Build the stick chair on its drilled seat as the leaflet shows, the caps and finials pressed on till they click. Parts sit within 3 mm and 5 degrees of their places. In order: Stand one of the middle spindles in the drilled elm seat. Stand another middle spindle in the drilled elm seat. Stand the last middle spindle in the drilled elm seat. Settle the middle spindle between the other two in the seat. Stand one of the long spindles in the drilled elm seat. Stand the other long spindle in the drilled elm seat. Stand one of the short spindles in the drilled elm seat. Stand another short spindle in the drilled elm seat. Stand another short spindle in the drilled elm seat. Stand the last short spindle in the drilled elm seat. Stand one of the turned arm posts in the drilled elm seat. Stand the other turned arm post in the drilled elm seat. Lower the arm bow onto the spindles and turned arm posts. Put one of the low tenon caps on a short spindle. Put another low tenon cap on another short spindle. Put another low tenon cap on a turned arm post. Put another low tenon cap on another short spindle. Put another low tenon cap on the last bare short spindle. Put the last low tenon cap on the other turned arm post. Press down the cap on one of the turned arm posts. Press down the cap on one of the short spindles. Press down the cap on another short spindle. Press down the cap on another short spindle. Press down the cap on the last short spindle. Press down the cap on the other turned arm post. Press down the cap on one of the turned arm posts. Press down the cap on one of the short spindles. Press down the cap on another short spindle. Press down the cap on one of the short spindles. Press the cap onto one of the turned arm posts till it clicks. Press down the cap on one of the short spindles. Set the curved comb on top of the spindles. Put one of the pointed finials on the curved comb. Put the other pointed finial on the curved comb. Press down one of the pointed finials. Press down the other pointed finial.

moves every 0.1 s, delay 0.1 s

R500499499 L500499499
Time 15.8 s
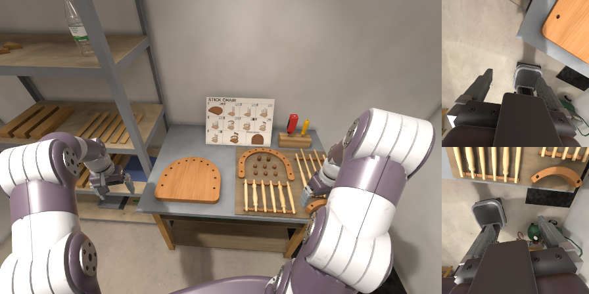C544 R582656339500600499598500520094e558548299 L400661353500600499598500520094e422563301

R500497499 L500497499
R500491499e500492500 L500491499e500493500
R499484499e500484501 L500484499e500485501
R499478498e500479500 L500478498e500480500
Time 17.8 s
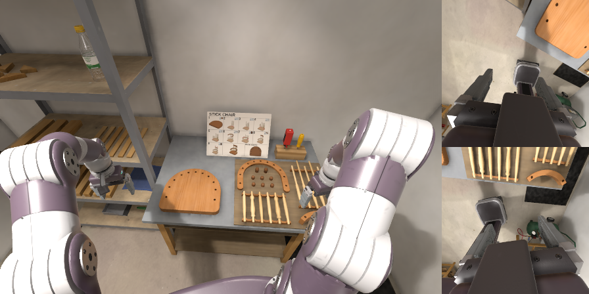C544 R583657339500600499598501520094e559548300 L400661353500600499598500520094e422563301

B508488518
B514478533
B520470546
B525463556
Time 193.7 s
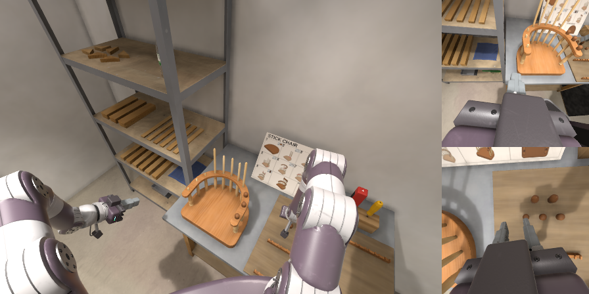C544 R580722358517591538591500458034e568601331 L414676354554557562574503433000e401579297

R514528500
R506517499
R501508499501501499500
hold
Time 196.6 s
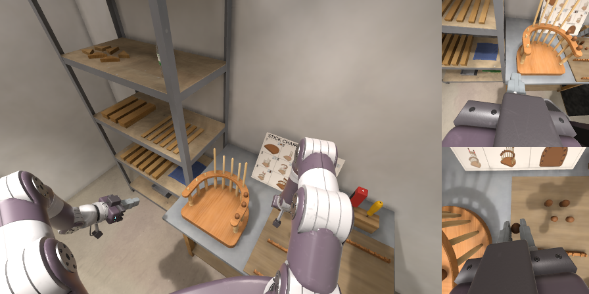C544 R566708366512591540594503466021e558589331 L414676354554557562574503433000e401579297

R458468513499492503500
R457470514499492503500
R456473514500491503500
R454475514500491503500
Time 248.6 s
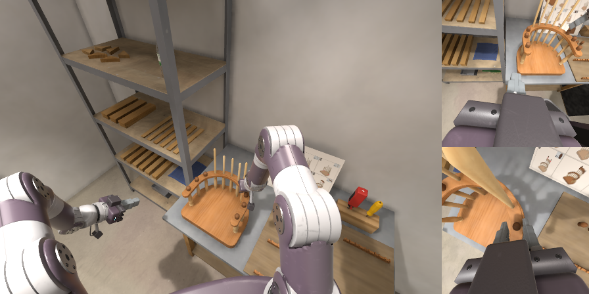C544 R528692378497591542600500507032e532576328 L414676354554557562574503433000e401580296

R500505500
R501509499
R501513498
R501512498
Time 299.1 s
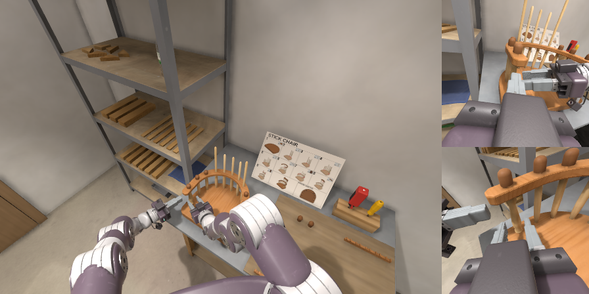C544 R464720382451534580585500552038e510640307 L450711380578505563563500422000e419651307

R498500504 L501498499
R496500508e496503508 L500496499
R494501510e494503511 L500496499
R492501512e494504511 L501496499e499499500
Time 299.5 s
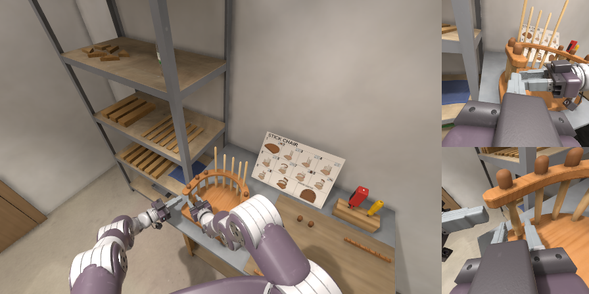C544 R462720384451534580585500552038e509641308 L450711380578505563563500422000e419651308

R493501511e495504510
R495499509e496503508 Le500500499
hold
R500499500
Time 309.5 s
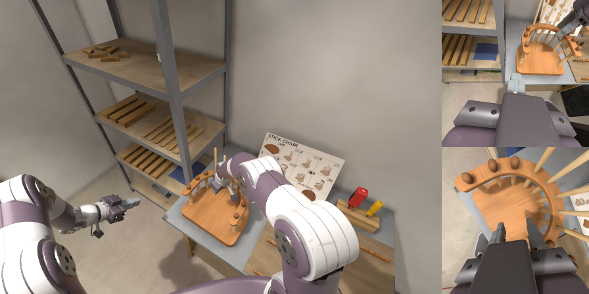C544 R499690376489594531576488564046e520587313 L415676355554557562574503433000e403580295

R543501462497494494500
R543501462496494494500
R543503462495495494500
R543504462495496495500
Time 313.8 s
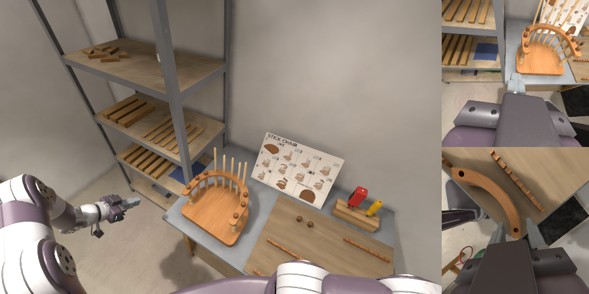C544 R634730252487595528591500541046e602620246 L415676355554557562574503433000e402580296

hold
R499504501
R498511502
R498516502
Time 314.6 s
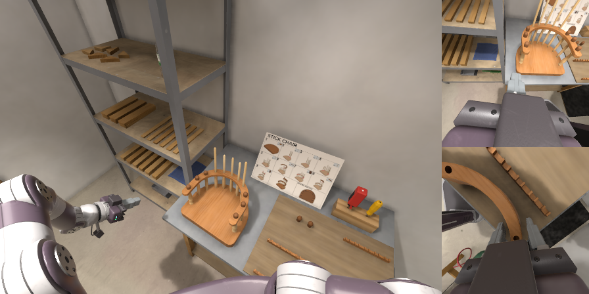C544 R633738253487595528591501541046e602627247 L415676355554557562574503433000e402580296

hold
hold
R500503500
R500507500
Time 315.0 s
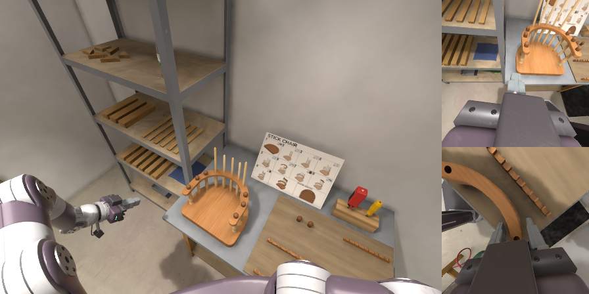C544 R633738253487595528591500541046e602627247 L415676355554557562574503433000e402580296

R499507500
R499506499
R499504499
R499501500
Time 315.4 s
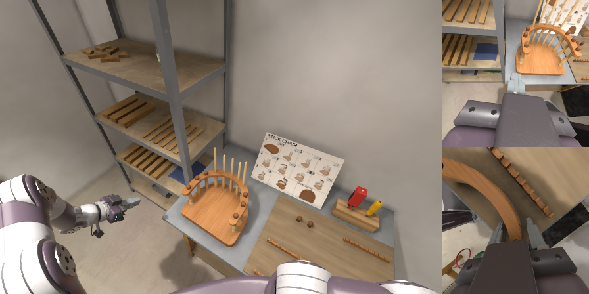C544 R633742253487595528591500541046e602631247 L415676355554557562574503433000e402580296

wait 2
R500499500500500500460
R500499500500500500460
R499499500500500500460
hold
R499499499500500500460
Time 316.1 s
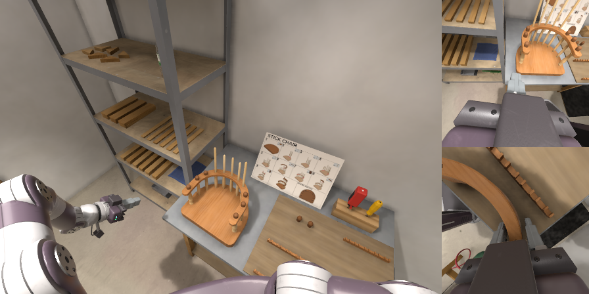C544 R633742253487595528591500541030e602631247 L415676355554557562574503433000e402580296

R500499499500500500490
R500498500500500500490
R499492500500500500490
R499483500
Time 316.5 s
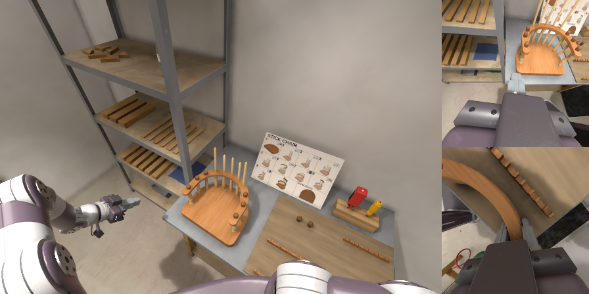C544 R633741253487595528591500541030e602631247 L415676355553557562574503433000e402580296

R499470501
R498459504
R496452510
R494450515
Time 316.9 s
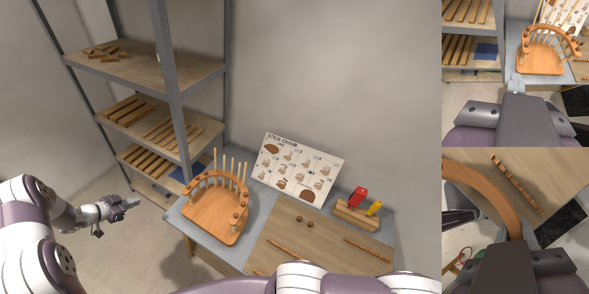C544 R633727255488595528591500541030e601618248 L415676355553557562574503433000e402580296

R492450519501500501500
R491451521
R489452523
R487454524
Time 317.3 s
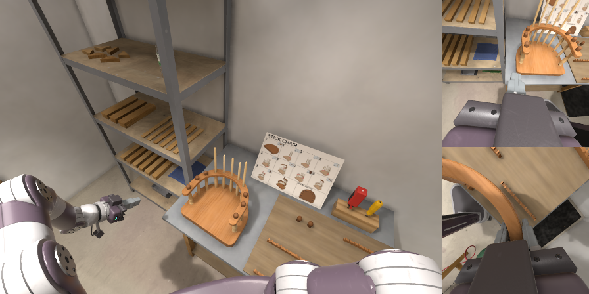C544 R630706263489595528592499540030e597597253 L415676355553557562574503433000e402580296

R485455526
R483456529
R481458530
R480460531
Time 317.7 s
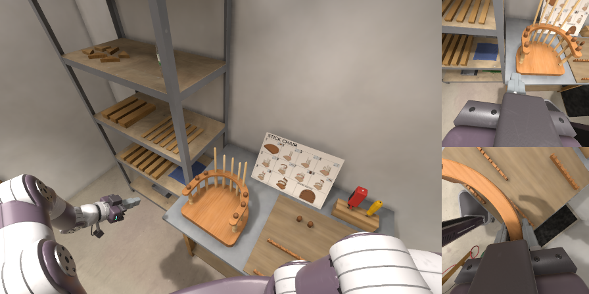C544 R624687275489596527592499540030e589579260 L415676355553557562574503433000e402580296

R479462532501501501500
R477464533
R475466534
R474468536
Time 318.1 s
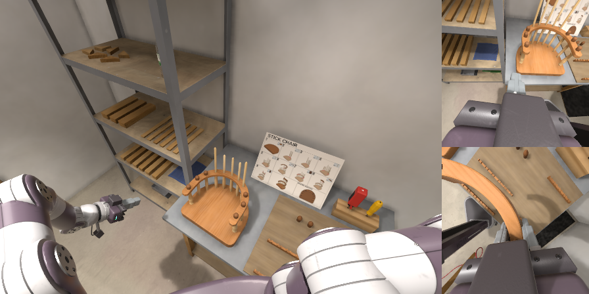C544 R614671289489596527592499539030e577565267 L415676355553557562574503433000e402580296

R473470537
R472472537
R471475537502500502500
R470476538
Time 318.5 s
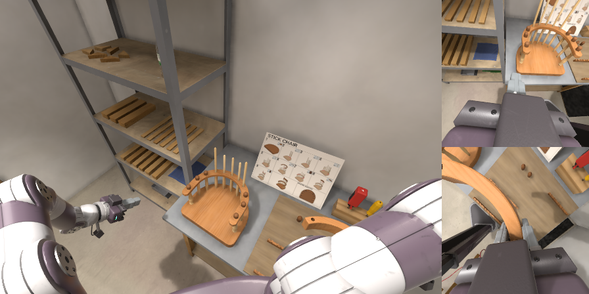C544 R603659305489596527592499539030e564556272 L415676355553557562574503433000e403580296

R468478538
R468480538
R467483539
R467485540
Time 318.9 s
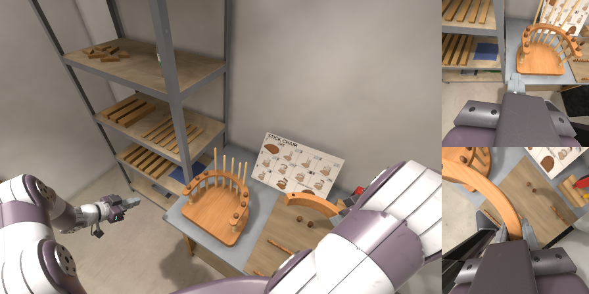C544 R589650322489596528592499539030e554551275 L415676355553557562574503433000e403580296

R466486540
R465488539
R465490539
R465492539
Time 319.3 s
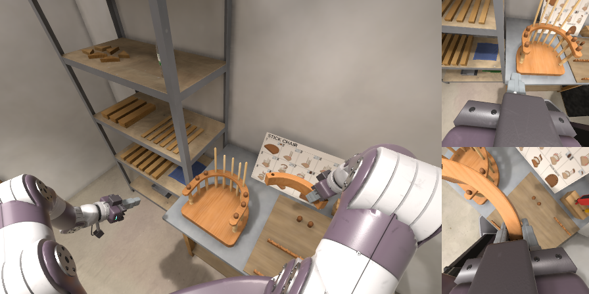C544 R575645340489596527592499539030e549549279 L415676355553557562574503433000e403580296

R464494539501501502500
R464496539
R464498539
R463499539
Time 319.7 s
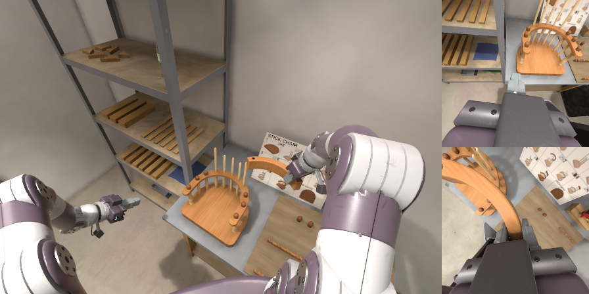C544 R560644358489596527593500538030e546549287 L415676355553557562574503433000e403580296

R463501538
R463503537
R463504537502500501500
R465506535
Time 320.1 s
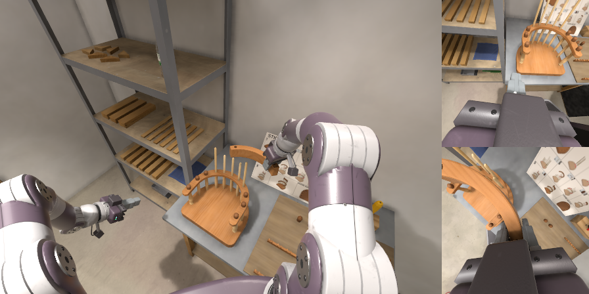C544 R546645373489596527593500538030e543553299 L415676355553557562574503433000e403580295

R469506531
R472506527
R476506523
R478505520
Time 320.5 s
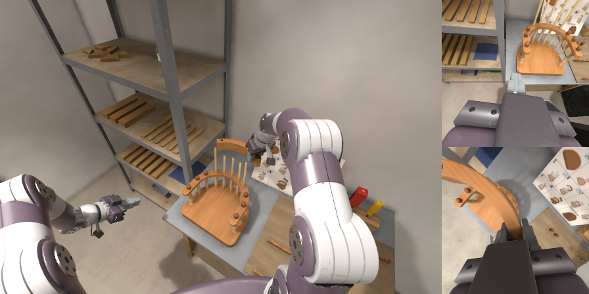C544 R531649388489595528593500538030e538559310 L415676355553557562574503433000e403580295

R483504515
R489503510
R495500505
hold
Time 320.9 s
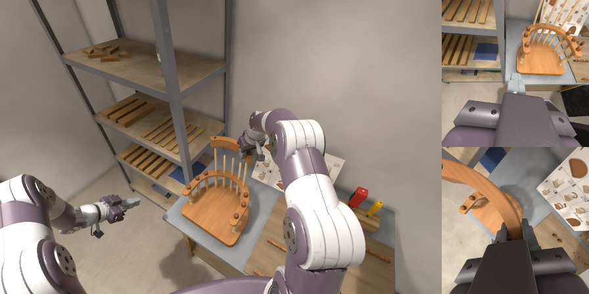C544 R525651394489595528593500538030e535563316 L415676354554557562574503433000e403580295

hold
hold
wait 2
R501498499
hold
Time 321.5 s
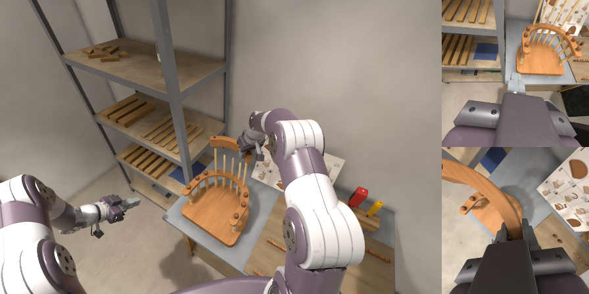C544 R525651394489595528593500538030e534564317 L415676355554557562574503433000e403580295

hold
hold
R501501499
R501504499
R501507500500501501500
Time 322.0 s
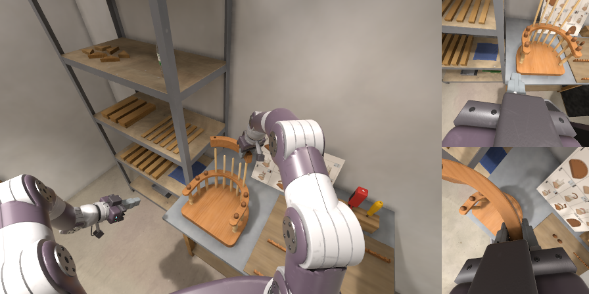C544 R525652394489595528593500538030e534564317 L415676355554557562574503433000e403580295

R501508500
R501508499
R501508498
R501510498
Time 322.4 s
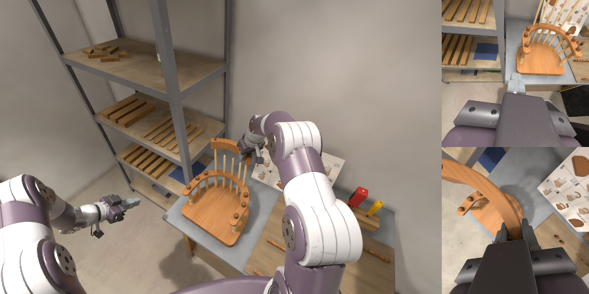C544 R525656395488595528593500537030e535566318 L415676355554557562574503433000e403580295

R500514499
R500518499
R500520499
R501517499
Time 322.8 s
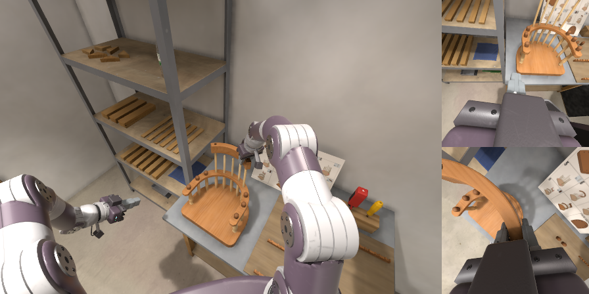C544 R525663395488595528593500537030e535569320 L415676355554557562574503433000e403580295

R501512499
R501509498
R500508498
R500507499
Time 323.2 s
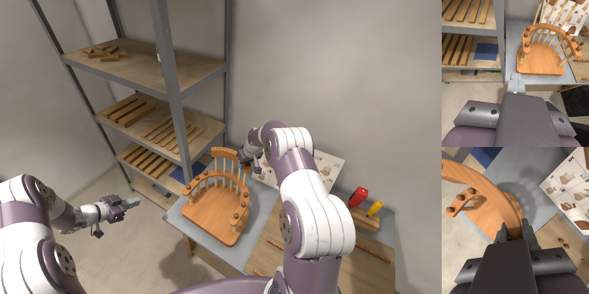C544 R525669395488595528593500537030e534572322 L415676355554557562574503433000e403580295

R500505499
R501502499
R501501498
hold
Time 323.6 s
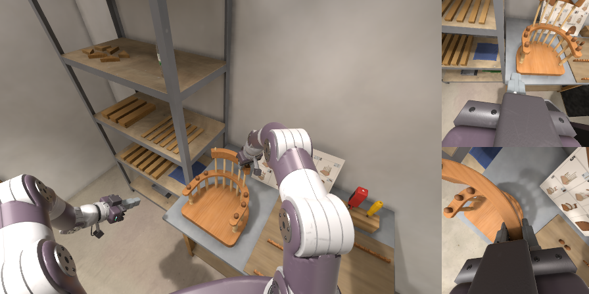C544 R525671395488595529593500537030e535574323 L415676355554557562574503433000e403580295

hold
R500501499499500499511
hold
R501500499500500500500
hold
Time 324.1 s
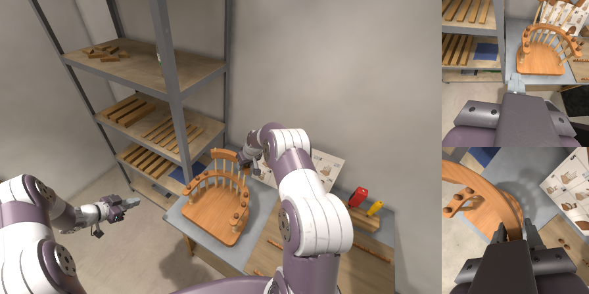C544 R525672395489595528593500537041e534574324 L415676355554557562574503433000e403580295

R501495498
R500487498
R501477498
R502467496500501500500
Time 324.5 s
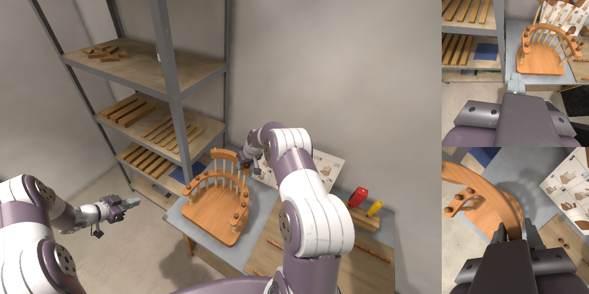C544 R525669395489595528593500537041e534573323 L415676355554557562574503433000e403580295

R508464489500503500500
R517465479501506499500
R527473473502510499500
R536484470502513499500
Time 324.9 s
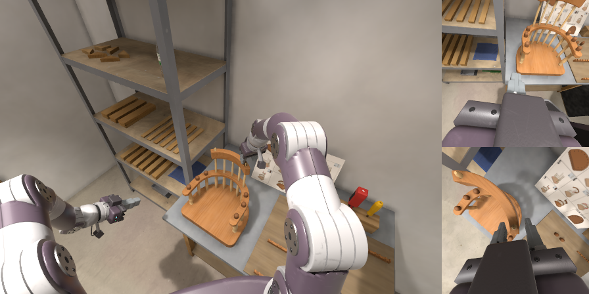C544 R529655390491595530595499533041e536562314 L415676354554557562574503433000e403580295

R542495471501515498500
R546507474501517498500
R546517478501517498500
R544525481501516499500
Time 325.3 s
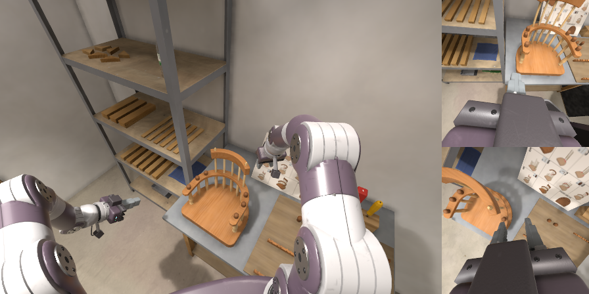C544 R546652378500594534599496511041e541555304 L415676355554557562574503433000e403580296

R542531483501516500500
R541534485502515500500
R539537487502514500500
R536539488502513500500
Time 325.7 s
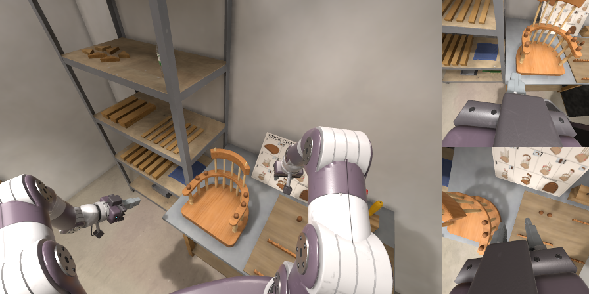C544 R564665371508593536599496487041e548560305 L415676355554557562574503433000e403580295

R534541490502512500500
R533543491502511500500
R532545492502511500500
R530545493502510500500e524533520 Le500500499
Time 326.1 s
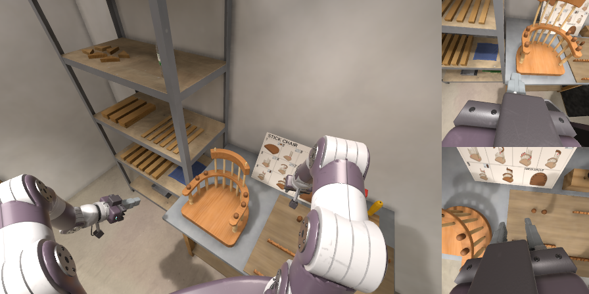C544 R578683367514592536595498470041e556572311 L415676355554557562574503433000e403580295

R529546493502509500500e524534521
R527547495502508500500e522541515 Le501501501
R525548497502507500500
R523547499502507500500
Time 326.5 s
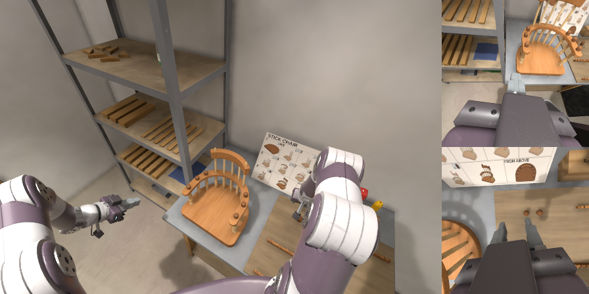C544 R589703366518592535590499457041e565587319 L415675355553557562574503433000e403580295

R521546501502506499500
R517545501502505499500
R512537500
R506524499501502500500
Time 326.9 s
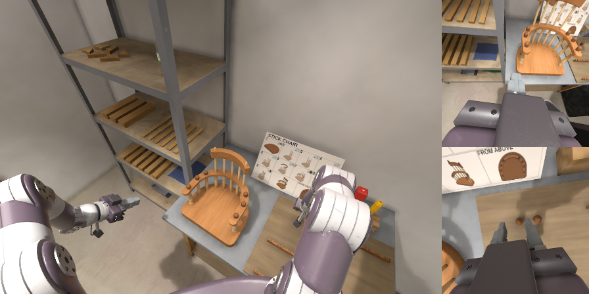C544 R598724367521591535586500449041e572608322 L415675355553557562574503433000e403580295

R502512499
hold
hold
hold
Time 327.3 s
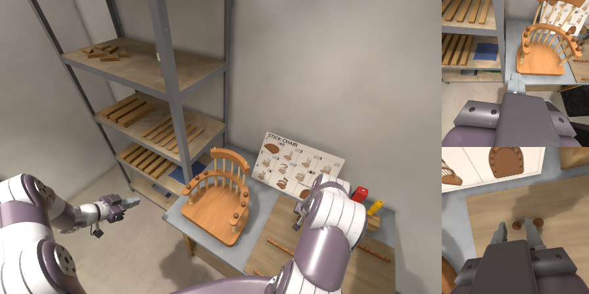C544 R600731367522591535585500447041e573615322 L415675355554557562574503433000e403580295

hold
R500506499
R500513499
R500517499
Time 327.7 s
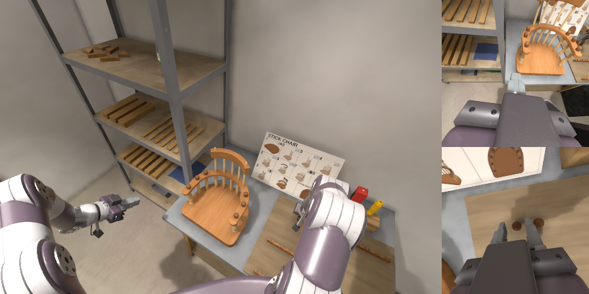C544 R600733367522591535585500447041e573616322 L415675355554557562574503433000e403580295

R500518499
R500516498
R500511499
R500505499
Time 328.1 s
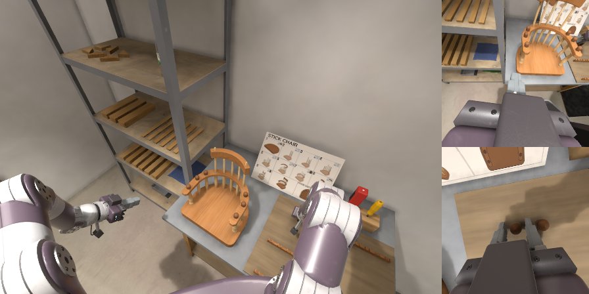C544 R600741367522591535585500447041e573624322 L415675355554557562574503433000e403580295

R499501498
hold
hold
R500499499501500500460
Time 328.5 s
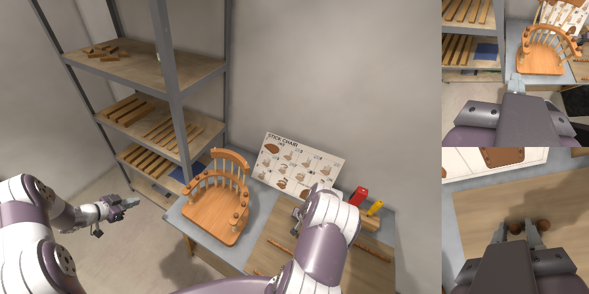C544 R600742367522591536585500447041e573626322 L415675355554557562574503433000e403580295

hold
R500499499
hold
R500497499
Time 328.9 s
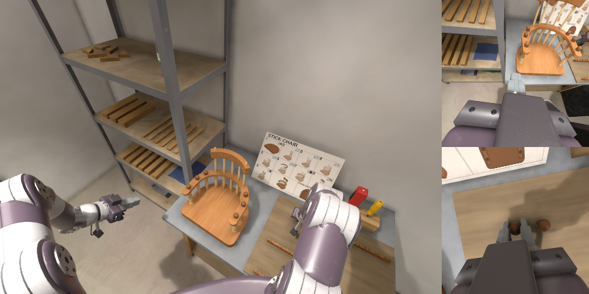C544 R600742367522591536585501447024e573626322 L415675355554557562574503433000e403580295

R500491499
R499483499
R497471500499499500500
R494461502499498500500
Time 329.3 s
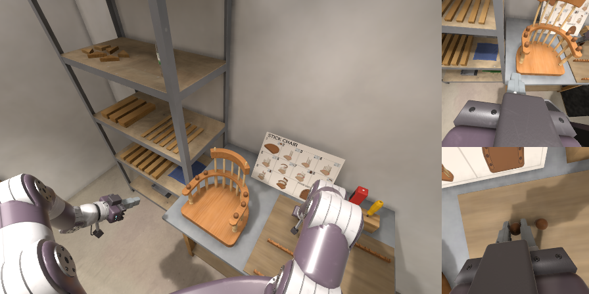C544 R600736366522591536585500448024e573622322 L415675355554557562574503433000e403580295

R488455503500497500500
R482453505500496500500
R478452507500495500500
R476452507500494501500
